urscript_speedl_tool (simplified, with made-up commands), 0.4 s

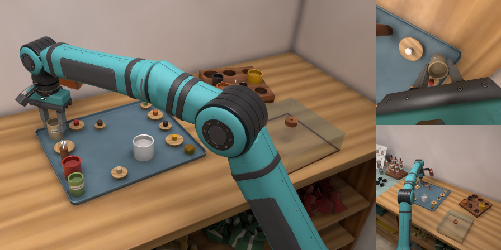R -358 705 941, 0 100 0, -95 0 31, 42. Base. Camera 748, 3 59 81, 100 -4 0

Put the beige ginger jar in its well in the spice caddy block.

speedl(in_tool([-0.023, -0.028, -0.105, -0.02, 0.00, 0.00]), a=5)
rq_move(180)
set_base([0.000, 0.000, 0.000])
